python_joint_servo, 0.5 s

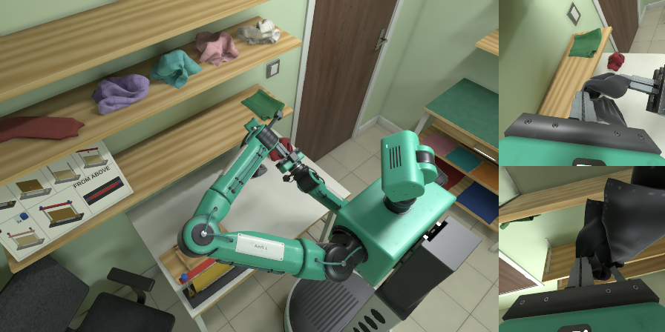R joints 16 -8 -43 120 -65 -41 -134, 563 33 447, 91 8 42, -9 100 0, 2. L joints 124 48 -98 120 79 -56 -5, 590 113 543, 69 -40 -60, -71 -23 -66, 2. Torso joints 680. Base. Camera -85 673 1405, 50 -39 -77, -62 -78 -1
right.servo_j([0.277, -0.132, -0.744, 2.102, -1.137, -0.715, -2.334])
right.gripper.move(0.002)
left.servo_j([2.164, 0.845, -1.713, 2.090, 1.381, -0.978, -0.080])
left.gripper.move(0.002)
torso.move(0.680)
base.move(0.000, 0.000, 0.000)

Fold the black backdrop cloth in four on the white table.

right.gripper.move(0.000)
left.servo_j([2.023, 0.995, -1.700, 2.066, 1.621, -0.742, -0.234])
left.gripper.move(0.000)
